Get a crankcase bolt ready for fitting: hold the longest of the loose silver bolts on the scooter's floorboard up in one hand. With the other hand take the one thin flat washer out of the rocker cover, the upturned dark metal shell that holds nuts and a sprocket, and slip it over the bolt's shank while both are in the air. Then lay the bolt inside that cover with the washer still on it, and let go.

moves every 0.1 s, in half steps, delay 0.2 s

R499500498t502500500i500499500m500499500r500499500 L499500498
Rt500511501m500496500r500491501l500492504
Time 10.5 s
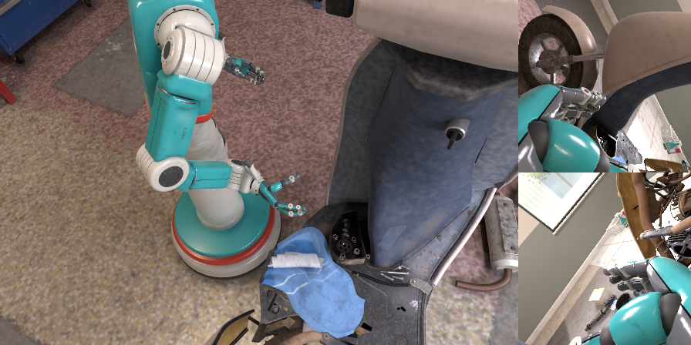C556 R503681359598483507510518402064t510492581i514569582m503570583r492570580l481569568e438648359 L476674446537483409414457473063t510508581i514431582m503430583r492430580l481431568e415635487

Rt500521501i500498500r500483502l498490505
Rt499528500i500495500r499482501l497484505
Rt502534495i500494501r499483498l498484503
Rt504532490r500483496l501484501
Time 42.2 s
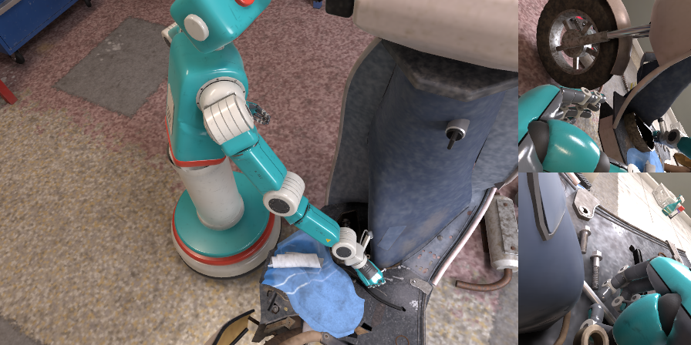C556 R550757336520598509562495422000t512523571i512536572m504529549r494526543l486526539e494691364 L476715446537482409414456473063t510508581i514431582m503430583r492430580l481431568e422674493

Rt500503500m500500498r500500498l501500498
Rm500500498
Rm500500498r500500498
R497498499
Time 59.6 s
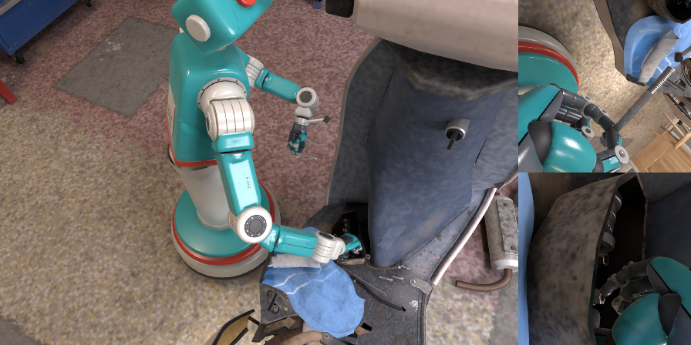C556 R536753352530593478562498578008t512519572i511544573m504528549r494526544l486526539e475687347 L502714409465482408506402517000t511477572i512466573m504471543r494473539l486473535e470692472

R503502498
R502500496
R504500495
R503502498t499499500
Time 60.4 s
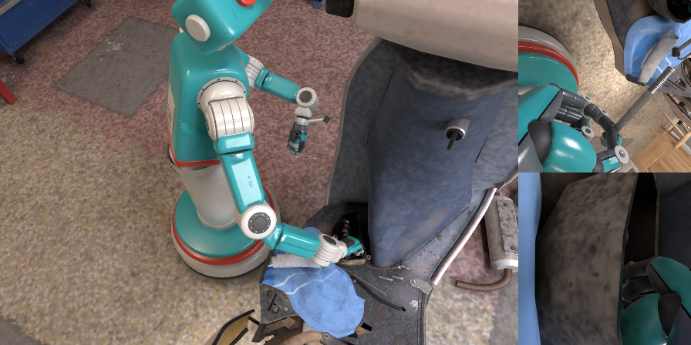C556 R538756351530593478563498578007t512520572i511544573m504528549r494526544l486526539e477689350 L502714409465482408506402517000t511477572i512466573m504471543r494473539l486473535e470692472

R498502501l501500500
Rt499498501
hold
Rt499503501i500496501
Rt500504501
hold
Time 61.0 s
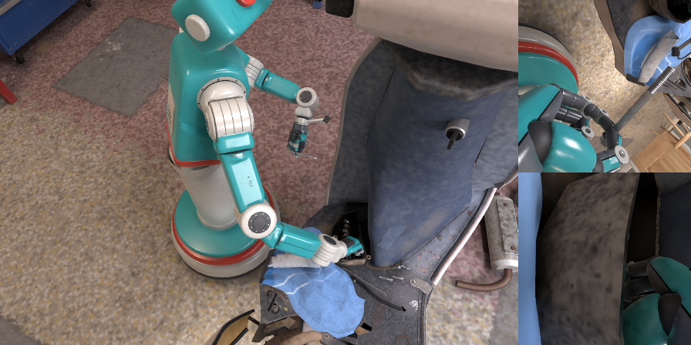C556 R538756351530593478563498578007t511519571i511544572m504528549r494526543l487525539e478690351 L502714409465482408506402517000t511477572i512466573m504471543r494473539l486473535e470692472

Ri501496501
Rt501500499i500498499
Rt501503498i501495498m500500498r500500498l500500499
Rl500500498
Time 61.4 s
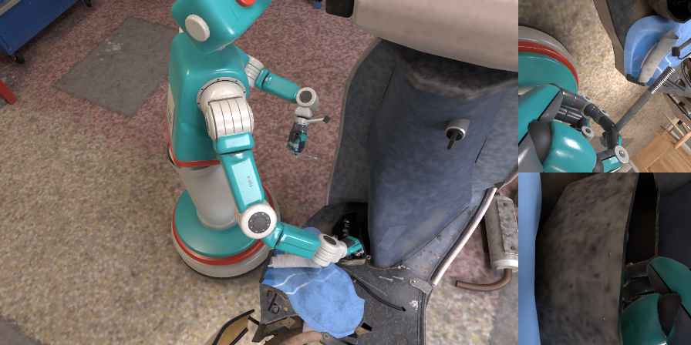C556 R538756351531593478563498578003t511522572i511542573m504528549r494526543l487525539e478690350 L502714409465482408506402517000t511477572i512466573m504471543r494473539l486473535e470692472

Rt501504499m500500498r500500498
Rm500500498r500500498l500500498
Rm500500498
Rm500500498r500500498
hold
R496500500503502505500m500500498l500501499
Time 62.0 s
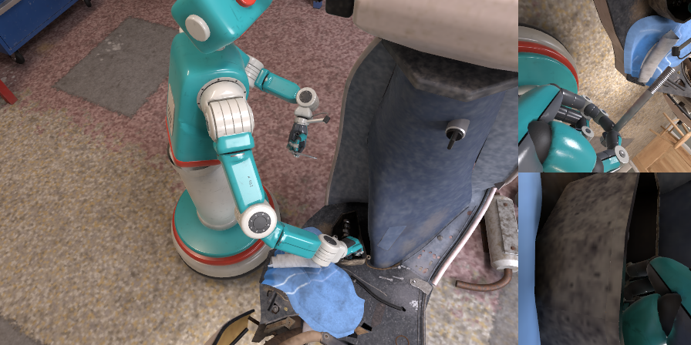C556 R538756351530593478563498578004t511521571i512541572m504528546r494526540l486526536e478690351 L502714409465482408506402517000t511477572i512466573m504471543r494473539l486473535e470692472

R496500500508506509500
R496500500514508515500
R494500502517510520500
R495500503518512521500
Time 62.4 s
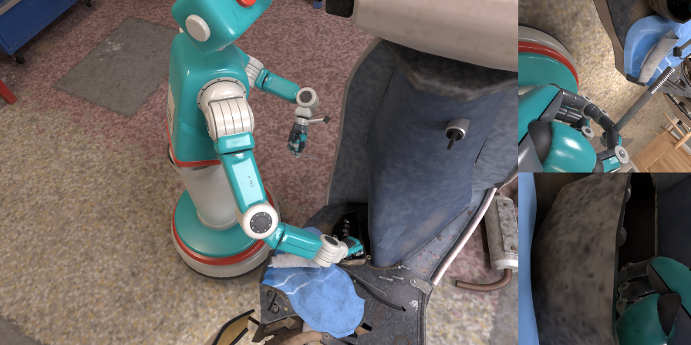C556 R538756351526595481565497576003t510522571i512541572m504528543r494526539l486526535e478689350 L502714409465482408506402517000t511477572i512466573m504471543r494473539l486473535e470692472

R494500502520512520500
R494500502519512519500 Lt499494497m500499500r500499499
R494500502515510516500
R494500502513508513500
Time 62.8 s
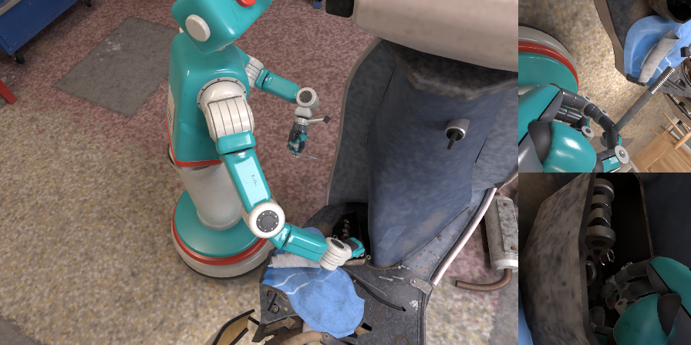C556 R537756352511599493571497570003t510522571i512541572m504528543r494526539l486526535e482688350 L502714409465482408506402517000t511476572i512466573m504471543r494473539l486473535e470692472

R497500502510506508500t501502500i501496498m500501499r500501499l500501499
Ri501496499
R497498502501500502500
R497498502501500502500t500501500i500497499r500501500
